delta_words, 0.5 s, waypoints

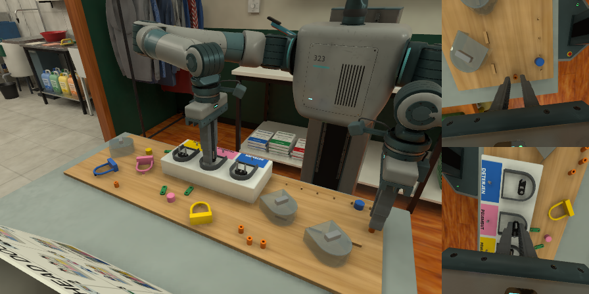R -40 382 608, 0 100 0, -49 0 -87, 15. L 326 424 407, 0 100 0, 49 0 87, 25. Camera 1327, -1 50 86, 100 3 0

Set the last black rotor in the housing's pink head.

R right 1 down 11 near 1 close 8 L right 0 tipaway 0
